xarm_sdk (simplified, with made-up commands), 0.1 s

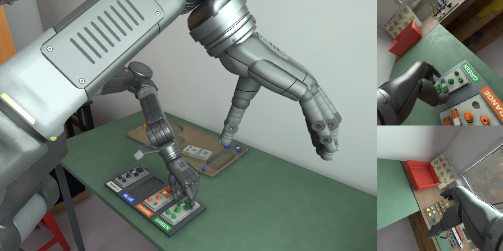R 580 -179 472, 0 0 -100, 100 0 0, 96, tips 15 -12 123, 21 106 124, 4 106 125, -13 107 122, -28 104 102. L 389 180 43, 1 -4 -100, -80 60 -3, 34, tips 14 -13 124, 15 -80 125, 7 -43 74, -10 -41 64, -22 -40 58. Base. Camera 529 -522 661, -14 88 -45, 99 14 -3
right.set_servo_cartesian([580.5, -179.4, 471.9, -179.8, 0.2, 90.1])
right.set_gripper_position(850)
right.move_thumb(14.9, -12.0, 123.1)
right.move_index(21.1, 105.6, 124.2)
right.move_middle(3.9, 106.3, 125.3)
right.move_ring(-12.5, 106.7, 121.6)
right.move_little(-28.1, 104.4, 102.2)
left.set_servo_cartesian([389.5, 180.1, 42.8, -178.4, -1.6, -126.7])
left.set_gripper_position(300)
left.move_thumb(14.4, -13.0, 124.2)
left.move_index(14.7, -80.4, 125.2)
left.move_middle(6.5, -43.3, 73.9)
left.move_ring(-9.9, -41.4, 64.5)
left.move_little(-21.8, -39.7, 57.8)
base.move(0.0, 0.0, 0.0)

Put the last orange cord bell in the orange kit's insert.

right.set_servo_cartesian([580.7, -179.5, 471.8, -179.8, 0.2, 90.1])
left.set_servo_cartesian([389.4, 180.7, 74.7, -178.5, -1.6, -126.6])
left.set_gripper_position(302)
left.move_thumb(14.5, -12.9, 124.2)
left.move_index(14.8, -80.6, 125.2)
left.move_middle(6.5, -43.3, 74.0)
left.move_ring(-9.9, -40.3, 65.1)
left.move_little(-21.7, -39.6, 59.5)
base.move(-0.1, 0.0, 0.0)
